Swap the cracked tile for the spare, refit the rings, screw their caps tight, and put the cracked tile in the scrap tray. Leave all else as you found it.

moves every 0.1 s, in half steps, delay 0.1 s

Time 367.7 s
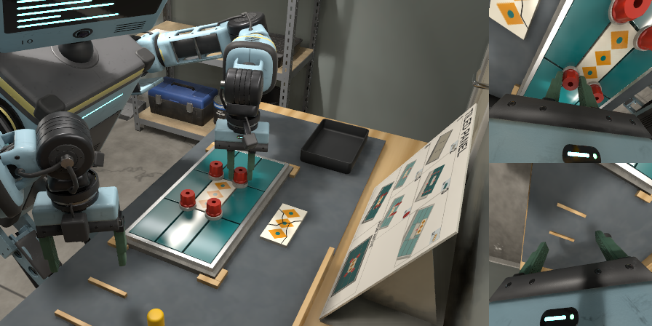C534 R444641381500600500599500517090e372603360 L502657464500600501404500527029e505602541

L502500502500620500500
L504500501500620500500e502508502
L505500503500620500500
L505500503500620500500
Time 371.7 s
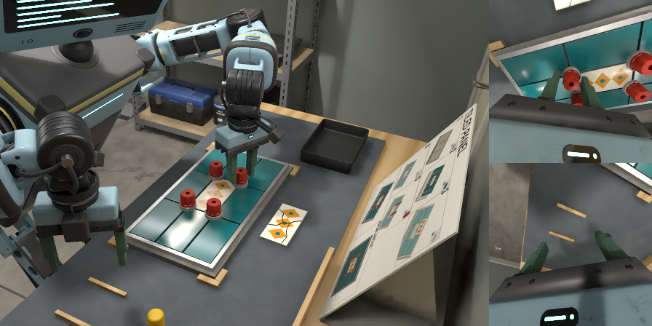C534 R444641381500600500599500517090e372603360 L502657465500600501437500422039e504597541

L498500500500380500500
L498498500500380500500
L500500498500380500500
L500500500500380500500e489474494
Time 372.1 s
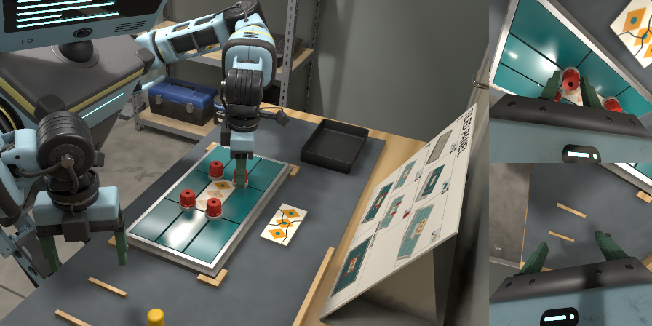C534 R444641381500600500599500517090e372603360 L502657465500600501521501402039e502592541

L500500500500380500500
L500498500500402500461
L500500500500450500500
L500500500500486500500
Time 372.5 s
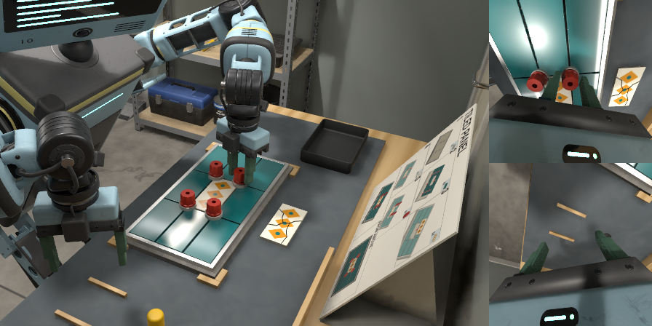C534 R444641381500600500599500517090e372603360 L502657465500600501578500437029e500588541

hold
hold
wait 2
L500502500500544500500
L502502500500588500500
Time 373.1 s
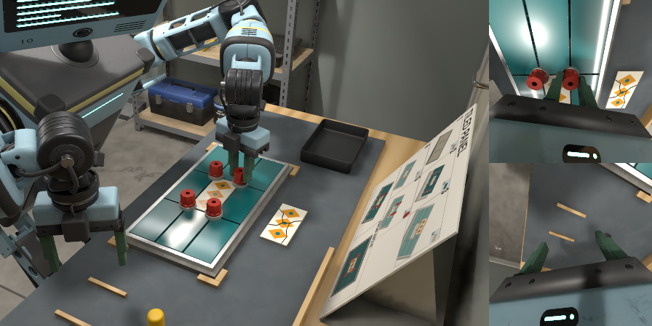C534 R444641381500600500599500517090e372603360 L502657465500600501570500428028e501589541

L502502500500606500500e508518500
L502502500500606500500
L502502500500606500500
L502502500500606500500
